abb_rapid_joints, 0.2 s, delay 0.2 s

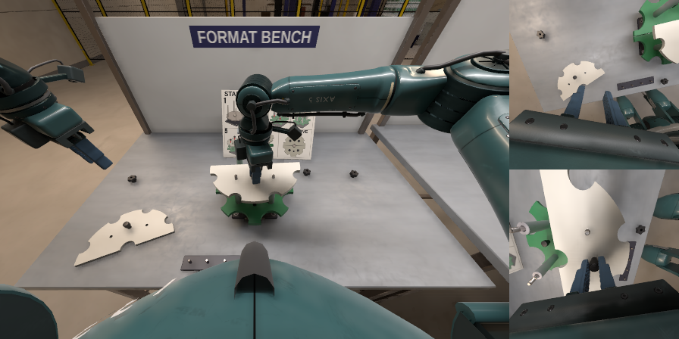R joints 103 15 -99 97 -78 83 155, 418 -1 212, 0 1 -100, -97 -26 0, 17. L joints 139 76 -119 119 -73 93 17, 375 328 309, 13 -6 -99, -42 -91 0, 35. Torso joints 413. Base. Head 0 45. Camera 111 0 543, 71 0 -71, 0 -100 0
T_ROB_R: MoveAbsJ [102.5,15.5,-98.7,97.1,-78.3,83.0,155.0], vmax, fine, tool0;
T_ROB_R: g_MoveTo 16.8;
T_ROB_L: MoveAbsJ [138.7,75.7,-118.7,119.3,-73.3,92.9,17.4], vmax, fine, tool0;
T_ROB_L: g_MoveTo 34.9;
Set_torso [413.1];
Set_base [0.0,0.0,0.0];
Set_head [0.0,45.0];

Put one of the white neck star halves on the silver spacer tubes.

T_ROB_R: MoveAbsJ [101.7,17.2,-98.2,98.6,-78.9,81.0,154.9], vmax, fine, tool0;
T_ROB_R: g_MoveTo 0.0;
T_ROB_L: MoveAbsJ [138.7,75.8,-118.7,119.4,-73.4,93.0,17.4], vmax, fine, tool0;
T_ROB_L: g_MoveTo 35.4;
Set_base [0.1,0.1,0.0];
Set_head [0.0,44.8];
